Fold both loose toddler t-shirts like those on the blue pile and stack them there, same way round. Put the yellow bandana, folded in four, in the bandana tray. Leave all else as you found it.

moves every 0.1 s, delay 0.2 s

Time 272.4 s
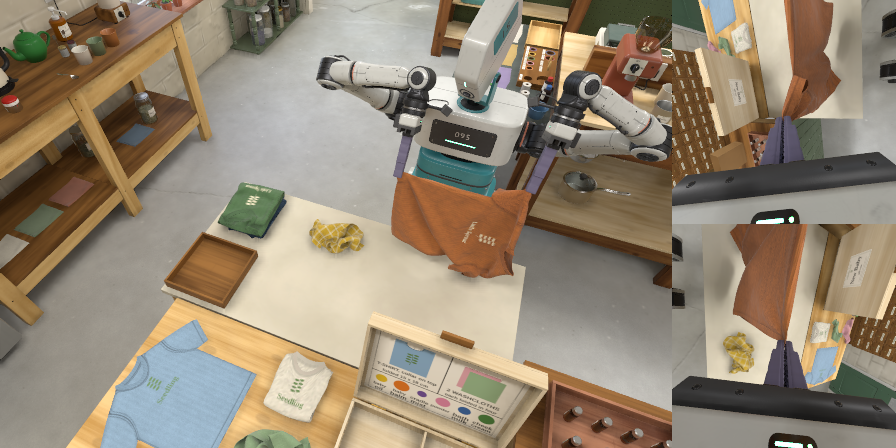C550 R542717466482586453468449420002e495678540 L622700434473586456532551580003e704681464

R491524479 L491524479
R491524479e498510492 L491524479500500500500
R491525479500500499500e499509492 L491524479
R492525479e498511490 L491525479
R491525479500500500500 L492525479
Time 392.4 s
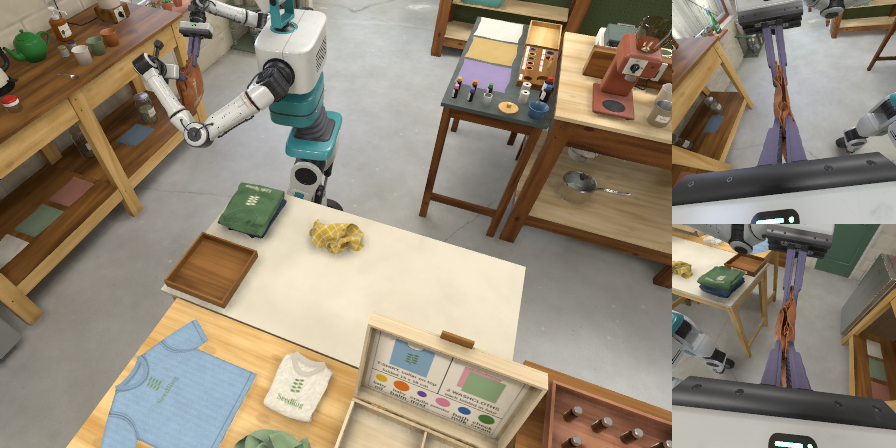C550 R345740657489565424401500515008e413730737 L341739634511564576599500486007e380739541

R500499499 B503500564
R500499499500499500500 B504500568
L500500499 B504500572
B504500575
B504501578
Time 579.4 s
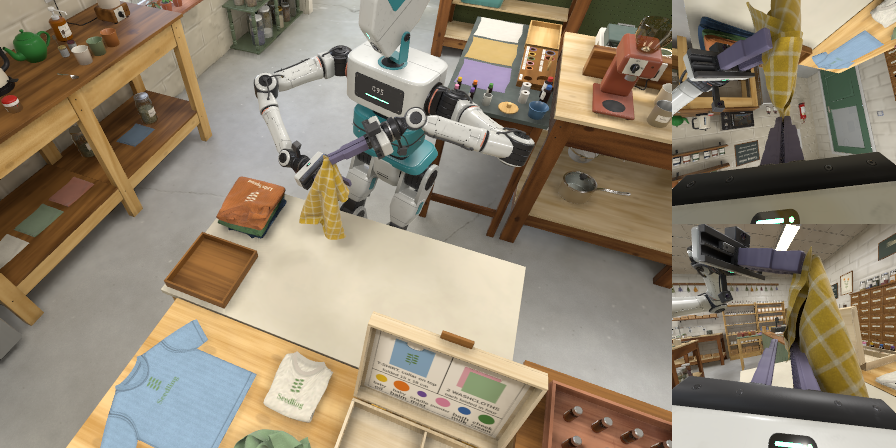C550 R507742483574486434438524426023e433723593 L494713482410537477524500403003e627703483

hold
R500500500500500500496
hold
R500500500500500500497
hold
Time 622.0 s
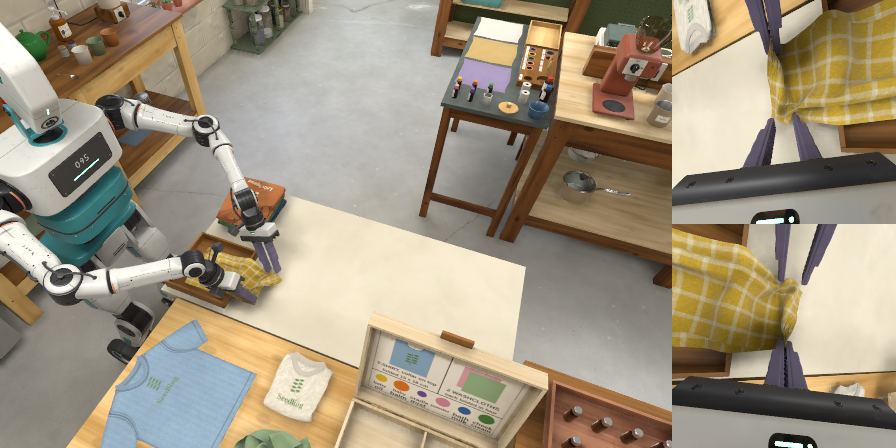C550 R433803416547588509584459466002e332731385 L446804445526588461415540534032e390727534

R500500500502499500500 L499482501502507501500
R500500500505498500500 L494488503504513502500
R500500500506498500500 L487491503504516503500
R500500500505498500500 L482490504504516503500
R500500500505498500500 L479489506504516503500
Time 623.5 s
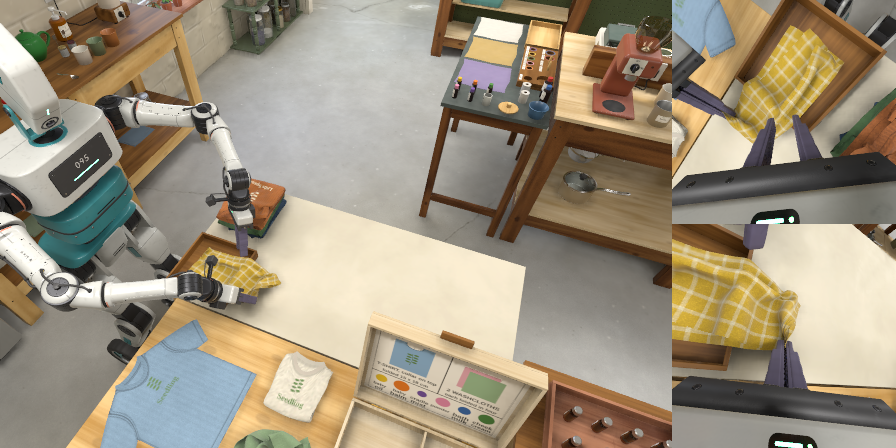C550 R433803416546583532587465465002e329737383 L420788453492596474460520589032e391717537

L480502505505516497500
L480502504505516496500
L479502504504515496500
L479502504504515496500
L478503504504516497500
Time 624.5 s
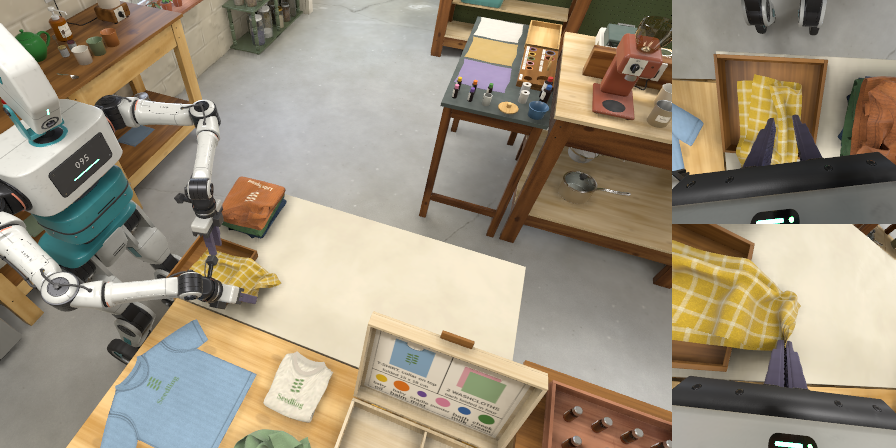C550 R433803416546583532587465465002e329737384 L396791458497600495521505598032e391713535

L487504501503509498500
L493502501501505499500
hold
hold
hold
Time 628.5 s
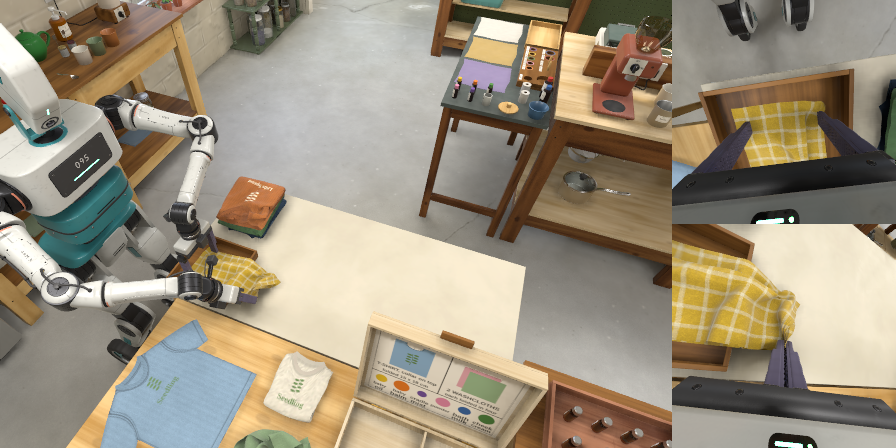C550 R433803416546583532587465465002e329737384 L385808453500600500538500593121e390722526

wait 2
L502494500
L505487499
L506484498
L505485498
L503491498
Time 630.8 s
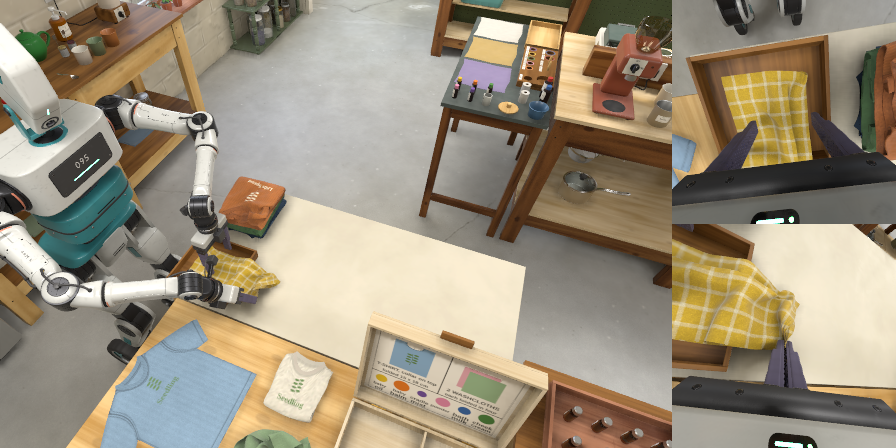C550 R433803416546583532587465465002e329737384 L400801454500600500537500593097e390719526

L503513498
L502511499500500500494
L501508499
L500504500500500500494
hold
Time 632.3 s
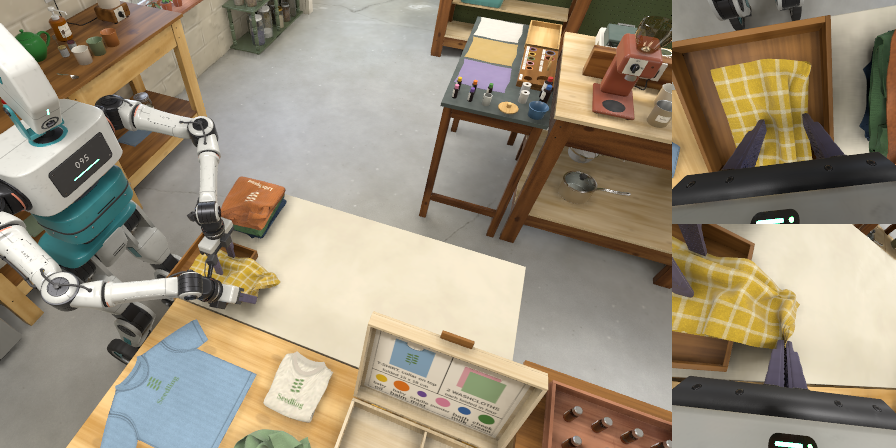C550 R433803416546583532587465465002e329737384 L403808454500600500537500593067e389723526

hold
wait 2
L499501499500500500531
hold
L499501498
L499501497
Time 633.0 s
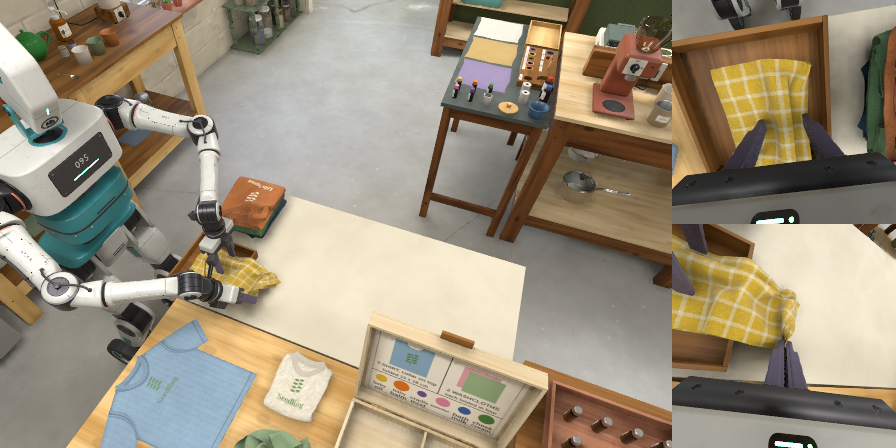C550 R433803416546583532587465465002e329736384 L404808455500600500537500593067e390722526

hold
hold
hold
L500496500
L500490500
L500483500
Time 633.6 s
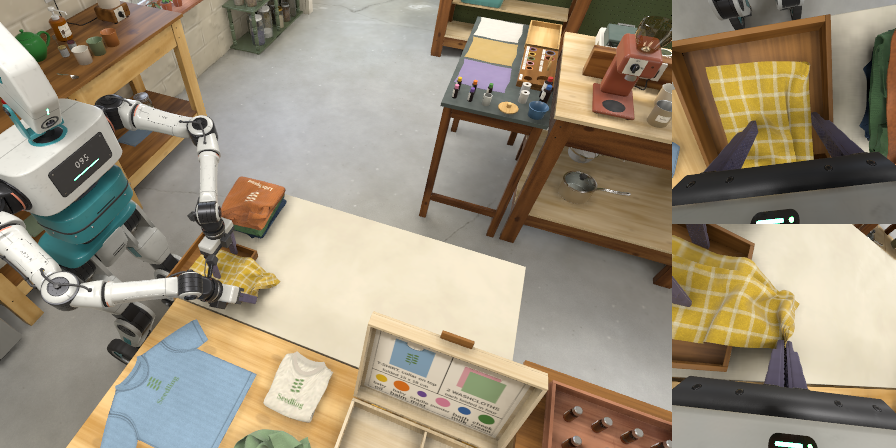C550 R433803416546583532587465465002e329736384 L403808454500600500537500593098e389722525

L500479500500499500500
L501481500499495500500
L502485500498490501500
L504487499497486502500
L506488499497484502500
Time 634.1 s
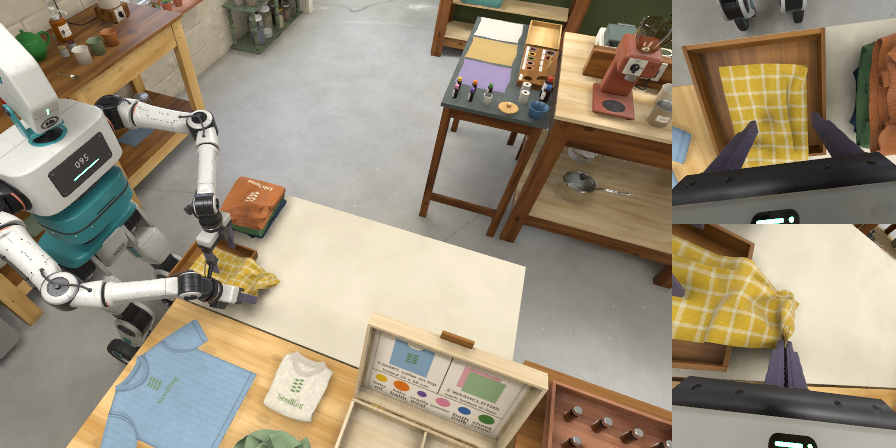C550 R433803416546583532587465465002e329736384 L403800454500600499534501594098e390718527

L509489500497484502500
L511489501497484502500
L513489501497483503500
L514488501497484502500
L512490501498487501500
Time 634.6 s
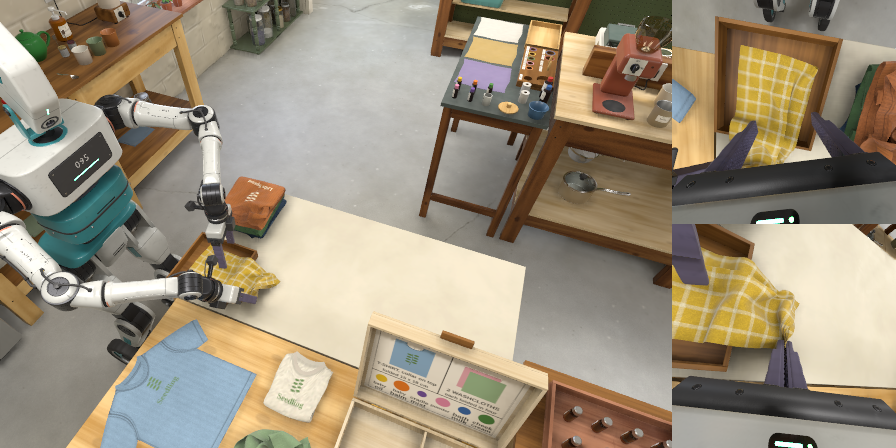C550 R433803416546583532587465465002e329736384 L408793454497600493502507600098e391715531

L508493500498491501500
L504497500499495501500
hold
hold
hold
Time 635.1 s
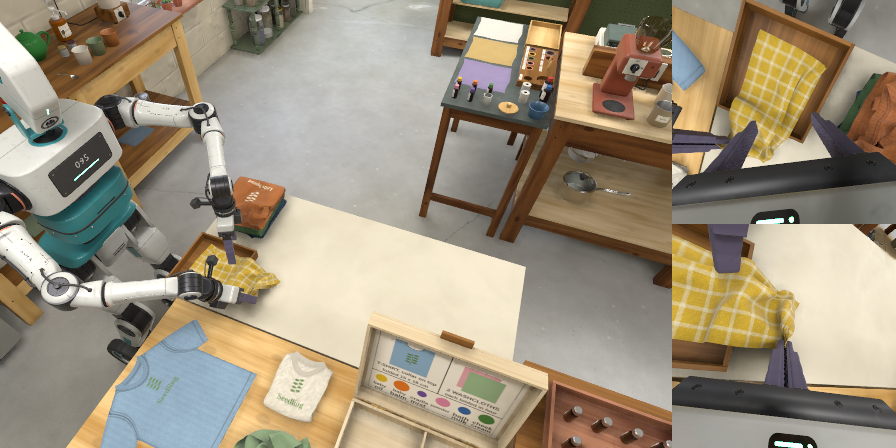C550 R433803416546583532587465465002e329736384 L413789455496599489484511598098e391714533

hold
L502500499499497500494
L504501499498493501500
L506501498498488502500
L507501497497485502500
L508501497497484502494
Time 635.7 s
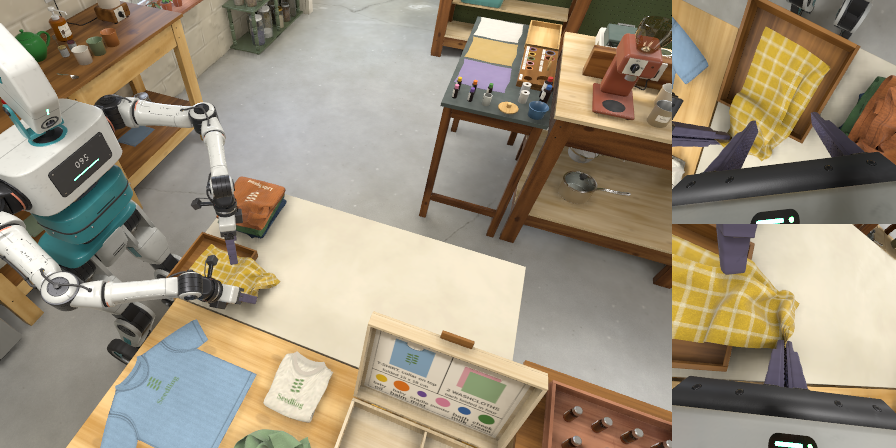C550 R433803416546583532587465465002e329736384 L414789454496599487477512597098e391715533

L509502497497484502494
L509502497497484502494
L509502497497484502494
L509501497497484502494
L509501497497484502494
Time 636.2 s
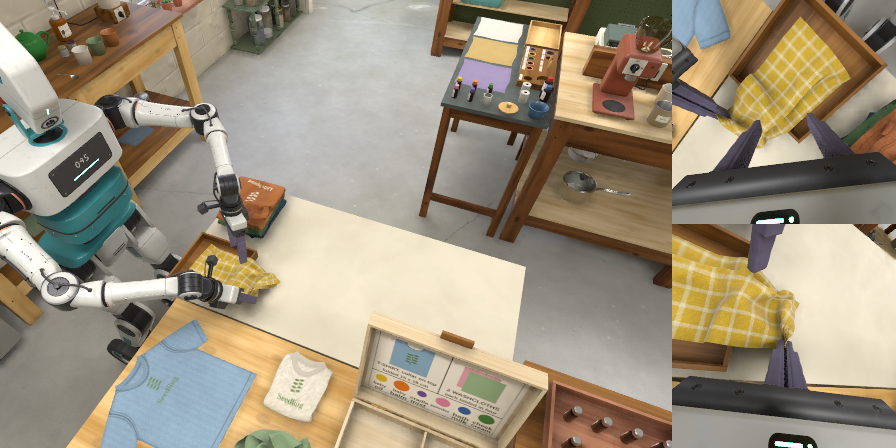C550 R433803416546583532587465465002e329736384 L418790452497598480448516584080e391716535

L509501497497484501494
L509502497497483501494
L509502497497483502494
L509501498497484502494
L509501497496484502494
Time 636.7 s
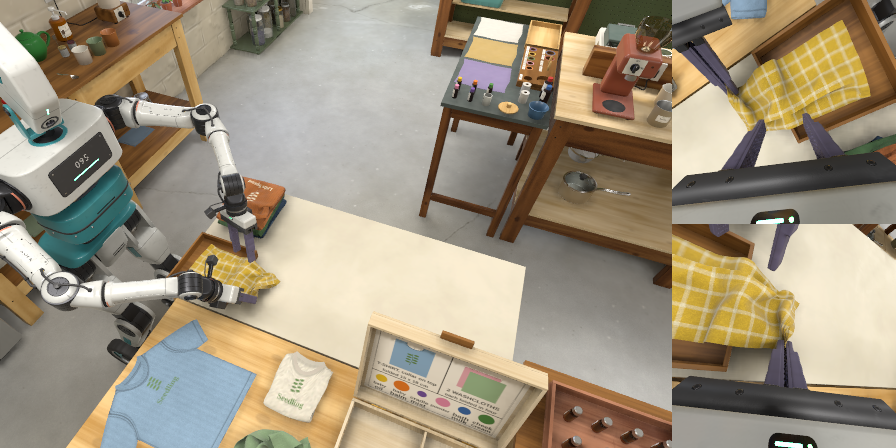C550 R433803416546583532587465465002e329736384 L423791451501597475426518565068e391717536

L509501497497485502494
L507501498498488502494
L504501498498491501494
L502501499499495500494
L501500500500499500494
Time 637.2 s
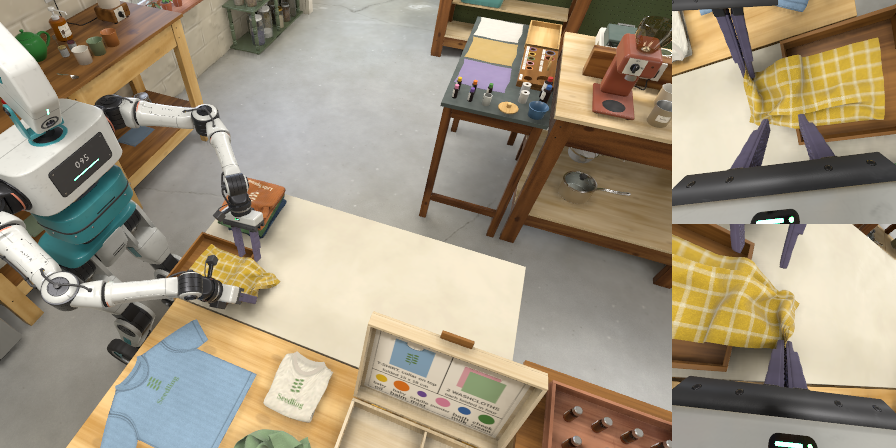C550 R433803416546583532587465465002e329736384 L428791450505595470410517539050e391718536

L500500500500500500496
hold
L500500500
R499500500
R498500500 B501500500
R496500501 B504500500
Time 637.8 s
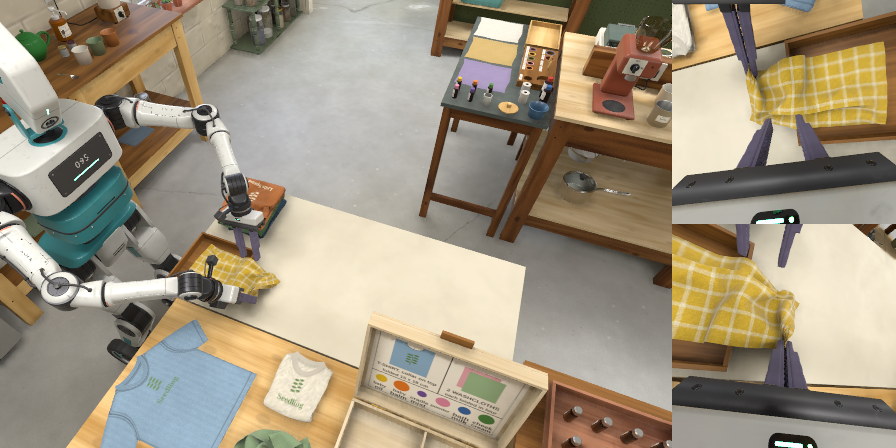C550 R433803416546583532587465465002e329736384 L428792450506595470409517537042e391719537

R494501503 B507500500
R492501503 B509500500
R490500504 B511500500
R488499505501499500500 B513500500
R487500505 B514500500
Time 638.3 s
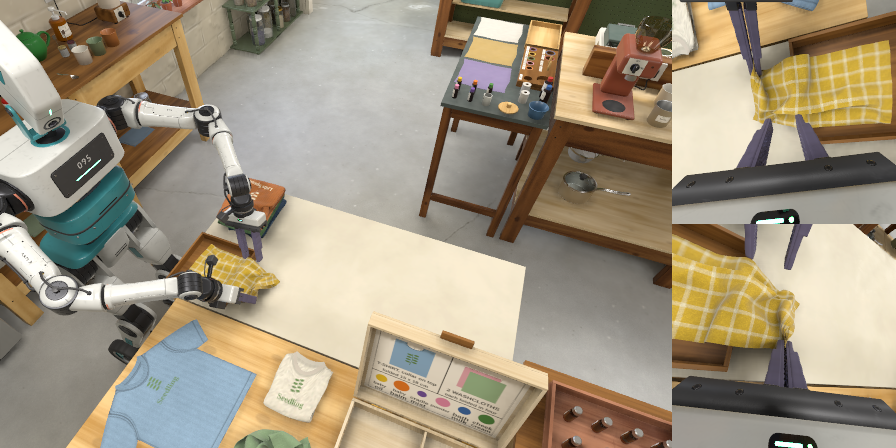C550 R433803416546583532587465465002e329737380 L431792449506595470409517537042e394719536

R487501506e492496490 B514500500
R486500506500500501500e492497491 B515500500
R486499505e493498492 B515500500
R487501505 B514500500
R489500505 B512500500
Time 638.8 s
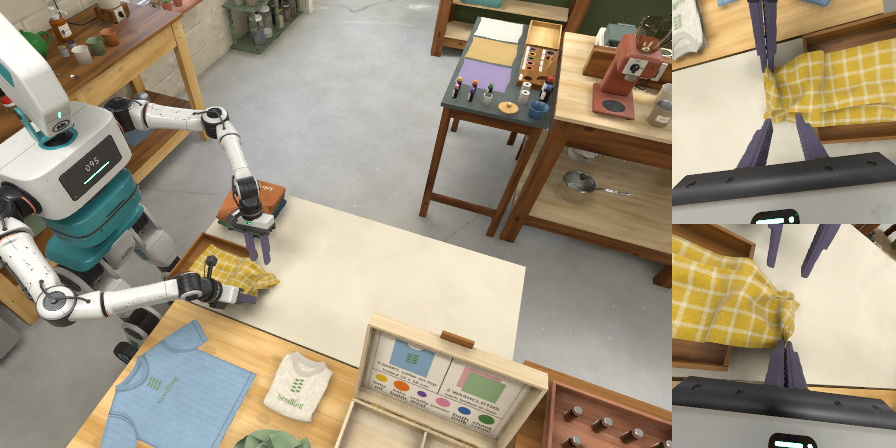C550 R433803416546583532587465465002e331736372 L437791446506595470409517537042e401719533

R490500505 B510500500
R492500503 B508500500
R494500502 B506500500
B504500500
hold
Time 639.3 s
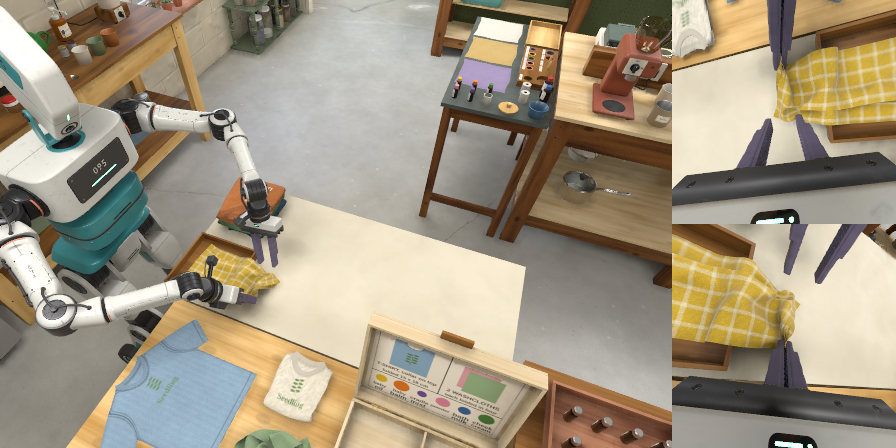C550 R433803416545583532587466465002e334736366 L444792443506595470409517537042e407719531

R500500500
hold
hold
R500500500
hold
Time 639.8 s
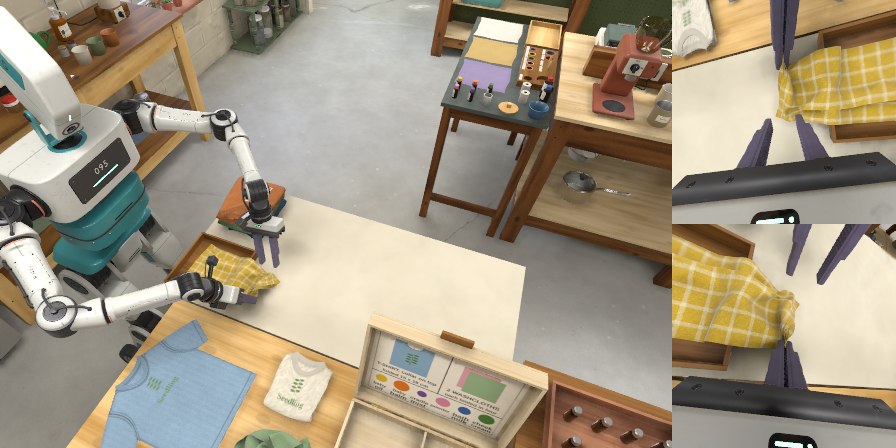C550 R433803416545583532587466465002e334736365 L444792443506595470409517537042e407719530

hold
R500500500 L500502499501501501500
L500505498502503501500
L499509496503505502500
L500510495504506503500
L500511495504507503500
L499511495505507503500
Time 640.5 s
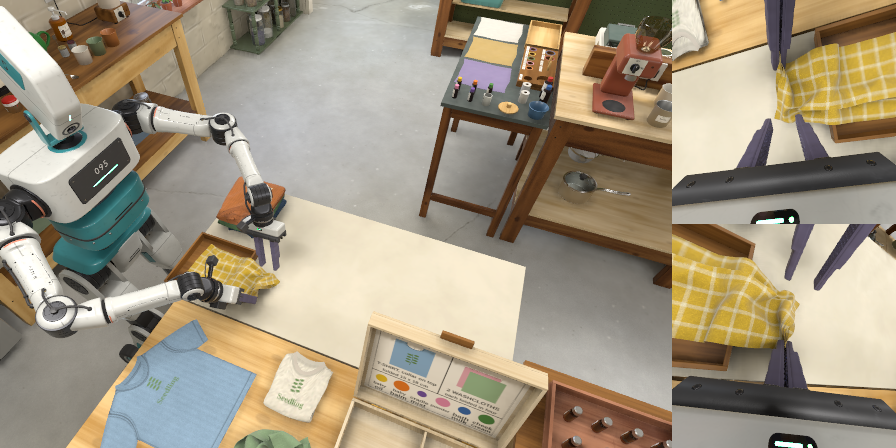C550 R433803416545583532587466465002e334736365 L444794442502596473410513542042e407720527

L499512496505508503500
L499512497505508503500
L500512499505508502500
L499512499505507502500
L499512500503504501500
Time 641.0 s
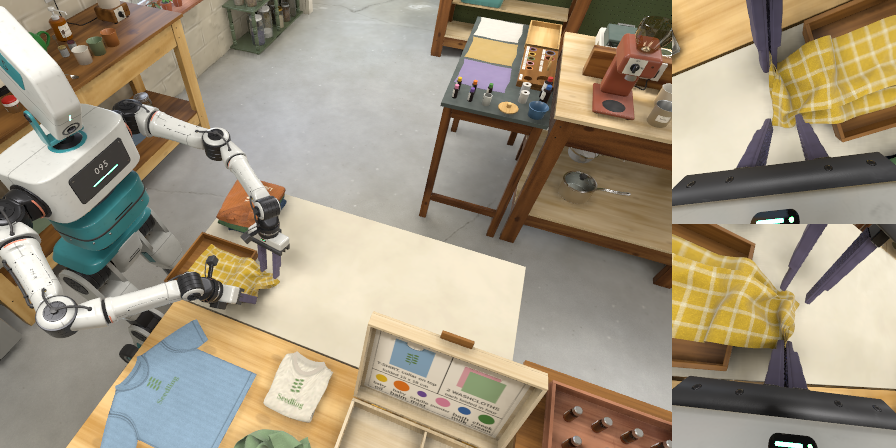C550 R433803416545583532587466465002e334736365 L444801440492598482417504556042e404723512

L500512500
L501513501500500500500
L500513500
L500510499
L501506500
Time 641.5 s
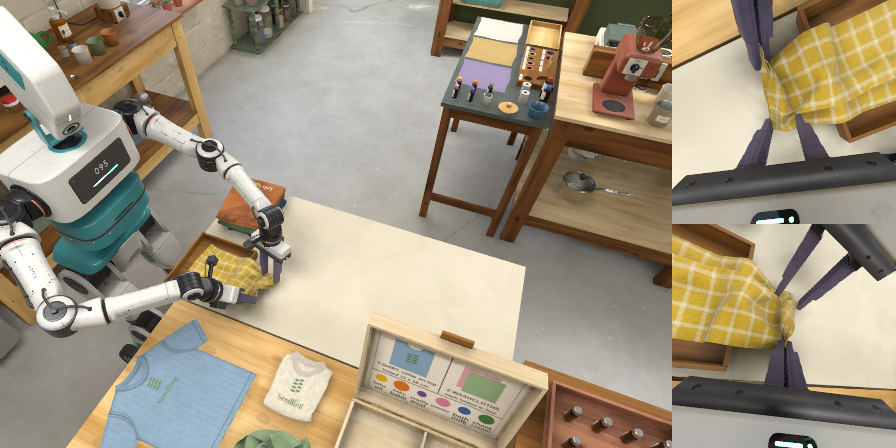C550 R433803416545583532587466465002e334736365 L444807440489598486420500560042e399727502

L501503500
L500502500
hold
hold
L500501500500500500497
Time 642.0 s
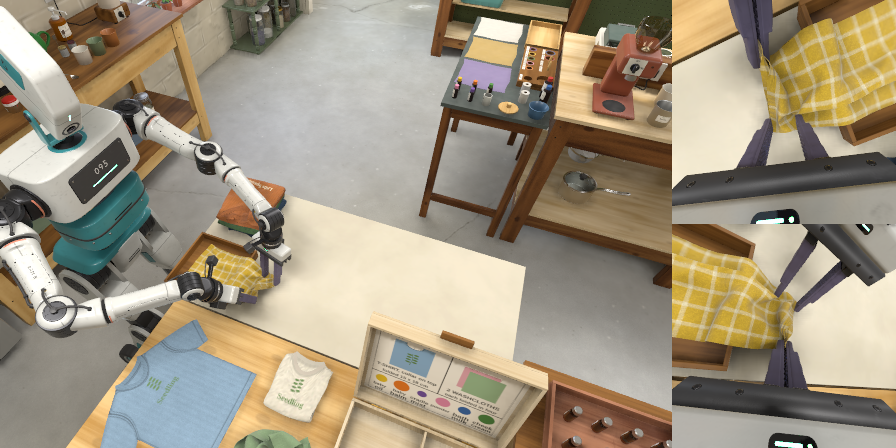C550 R433803416545583532587466465002e334736365 L444810440490598486420500560042e398729501

L500501500500500500508
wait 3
L500501500500500500497
hold
hold
L500501500500500500497
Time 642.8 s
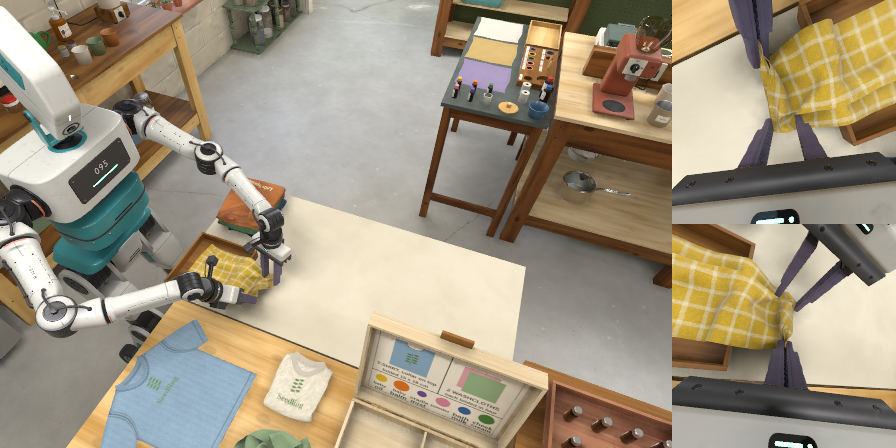C550 R433803416545583532587466465002e334736365 L444810440490598486420500560040e398728501

hold
L500501500500500500497
hold
L500501500500500500497
hold
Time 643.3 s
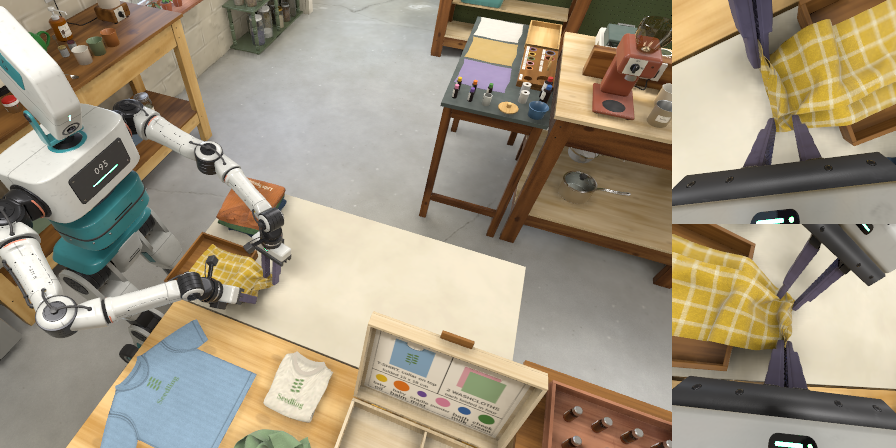C550 R433803416545583532587466465002e334736365 L444810440490598486420500560031e398728501

L500501500500500500497
hold
L500501500500500500497
hold
L500501500500500500497
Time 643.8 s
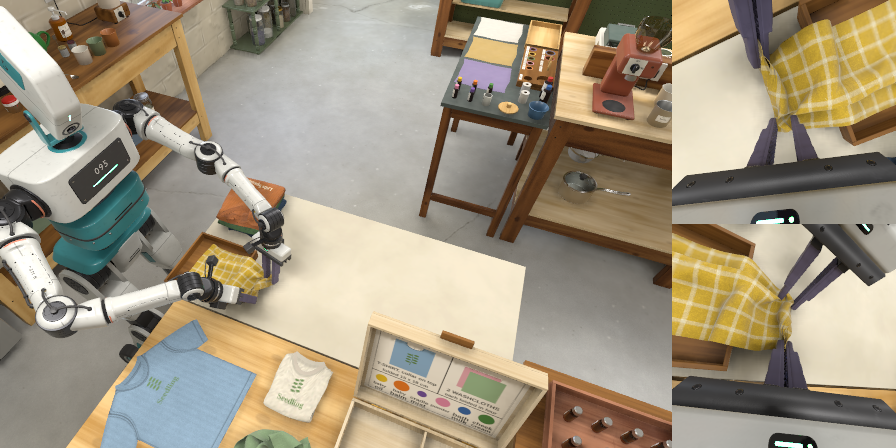C550 R433803416545583532587466465002e334736365 L444810440490598486420500560025e398728501

hold
L500501500500500500497
hold
L500502500500500500497
hold
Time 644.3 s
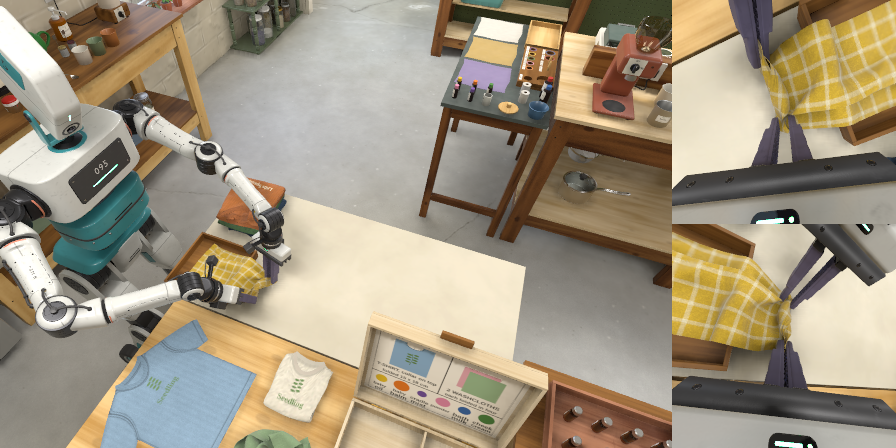C550 R433803416545583532587466465002e334736365 L444809440490599486420500560017e398728501

L499501500500500500497
hold
L500502500500500500497
hold
L500501500500500501497
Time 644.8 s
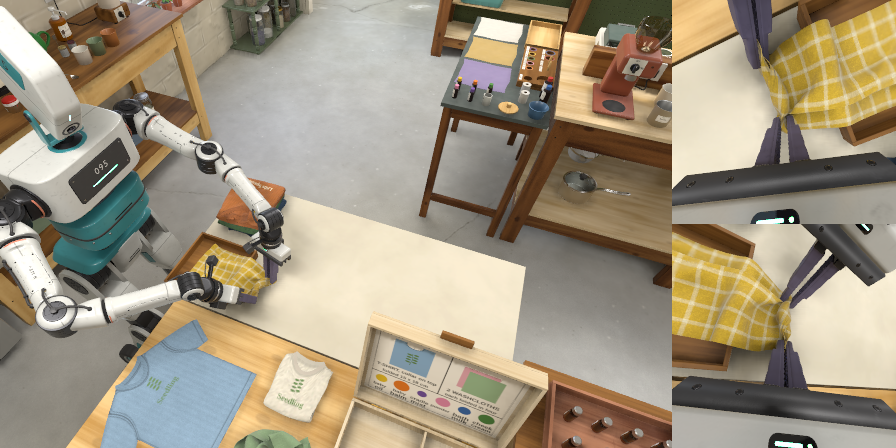C550 R433803416545583532587466465002e334736365 L444809440490599486420500560012e399728501

hold
L499502500500500500500
hold
hold
hold
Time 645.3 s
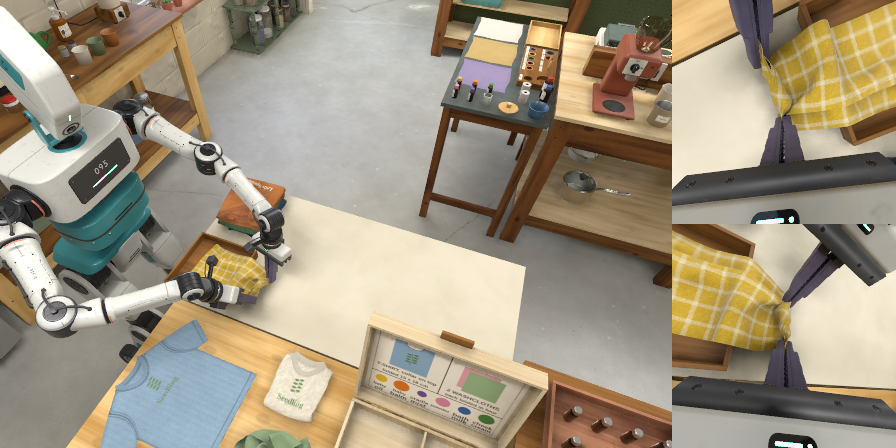C550 R433803416545583532587466465002e334736365 L444809440490598486420500560003e398728501

L500502501500500500497
hold
hold
L500502500500500501504
hold
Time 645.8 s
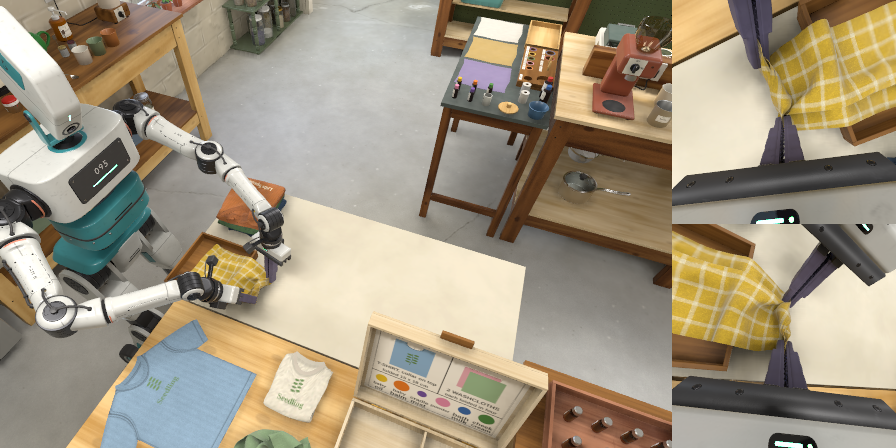C550 R433803416545583532587466465002e334736365 L444809440490598486420501560003e399728502

hold
hold
R500500499499500501500 L500501501500498499500
R499500499498501503500 L500499502498497498500
R498498499497501504500 L500497503497495497500
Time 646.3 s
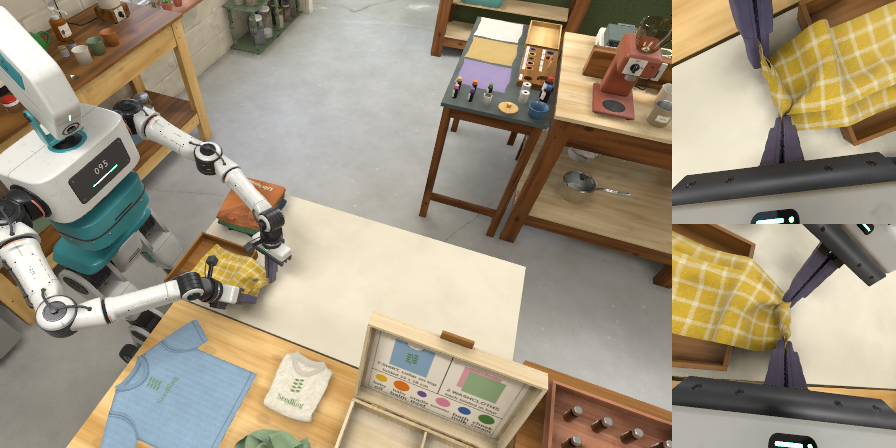C550 R433803416545583532587466465002e334736365 L444809440489598486420500560003e398729500

R497496499497501505500 L499494504496494497500
R496494499496502506500 L498491504495494497500
R495493499496502506500 L497490505495493497500
R494492500496502506500 L495489506495493497500
R493491500496502506500 L494488505495494497500
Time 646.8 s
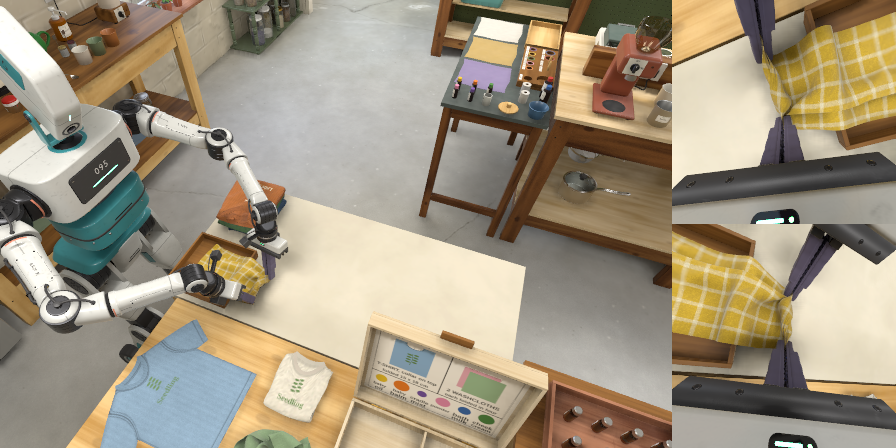C550 R432801415539588527589471465002e337732367 L443807441496598479415508552003e404726516

R492489500496501506500 L494487506496494496500
R492488500496501505500 L494487506496493496500
R492488500497501504500 L492486507496494497500
R491487501497501503500 L492484508497496498500
R490484502498501501500 L491484508
